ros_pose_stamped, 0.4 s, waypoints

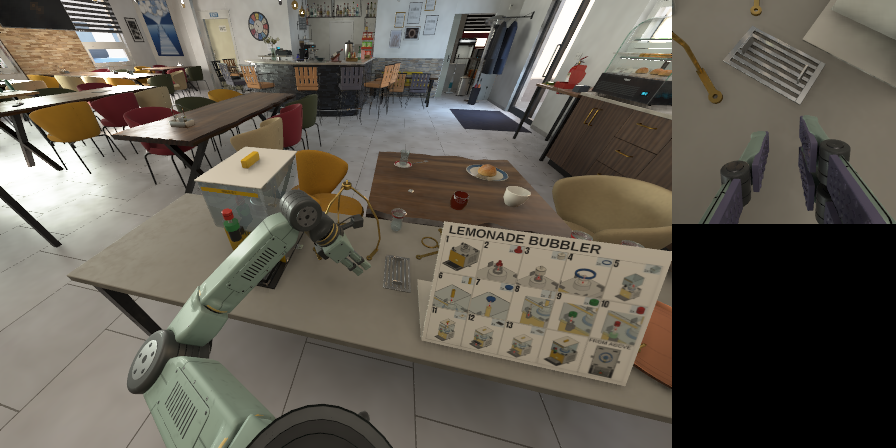R 636 -141 117, 8 -56 -83, -99 -16 1, 24. Base. Camera 241 -14 578, 77 -13 -62, -16 -99 0
pose: {position: {x: 0.6356, y: -0.1412, z: 0.1175}, orientation: {x: 0.728, y: -0.619, z: 0.222, w: 0.195}}
gripper: {position: 0.0240}
base: {forward: 0.0000, left: 0.0000, turn_left: 0.000}

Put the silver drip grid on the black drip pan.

pose: {position: {x: 0.6299, y: -0.2522, z: 0.1024}, orientation: {x: 0.544, y: -0.775, z: 0.183, w: 0.263}}
